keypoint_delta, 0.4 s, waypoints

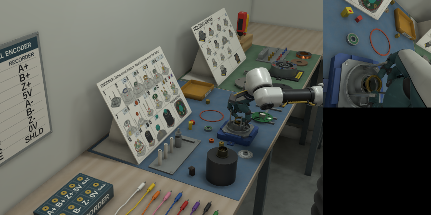R 291 735 1313, 21 98 6, -53 6 85, 15, tips 17 25 107, 17 66 108, 6 45 64, -10 42 57, -22 41 52. Base. Camera 797, 0 46 89, 100 0 0

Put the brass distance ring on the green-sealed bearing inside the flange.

R495505512505496493520499468t500502498i500496499m500500500r500500500l501499501 B500500500
